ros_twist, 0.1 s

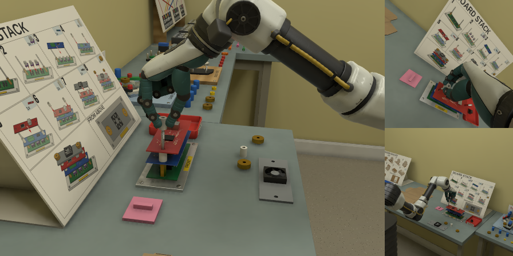R 657 -238 121, 4 -3 -100, 99 -15 4, 4, tips 15 36 124, 24 54 125, 6 56 126, -10 43 56, -22 42 51. Base. Camera 613 376 372, -1 -92 -40, -100 -1 3

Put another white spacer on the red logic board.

twist: {linear: {x: 0.001, y: 0.001, z: -0.021}, angular: {x: 0.00, y: 0.00, z: 0.00}}
gripper: {position: 0.000}
thumb: {thumb_x: 0.000, thumb_y: 0.000, thumb_z: 0.000}
index: {index_x: 0.000, index_y: 0.000, index_z: 0.000}
middle: {middle_x: 0.000, middle_y: 0.000, middle_z: 0.000}
ring: {ring_x: 0.000, ring_y: 0.000, ring_z: 0.000}
little: {little_x: 0.000, little_y: 0.000, little_z: 0.000}
cmd_vel: {linear: {x: 0.000, y: 0.000}, angular: {z: 0.00}}
